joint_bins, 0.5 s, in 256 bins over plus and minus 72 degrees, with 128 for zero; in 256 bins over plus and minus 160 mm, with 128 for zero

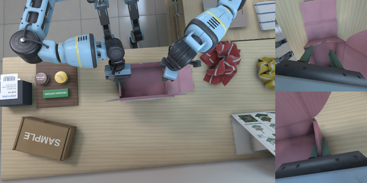R joints 129 24 -101 111 -122 85 -82, 558 -75 27, 60 -8 -80, -13 -99 0, 9. L joints 140 32 -98 90 -73 87 -60, 550 139 108, 5 -9 -100, 88 -47 8, 54. Torso joints 364. Base. Camera 694 -34 860, -12 4 -99, 21 98 2

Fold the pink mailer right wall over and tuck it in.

128 128 128 128 128 128 128 0 125 124 123 118 130 128 154 127 128 128 128 128
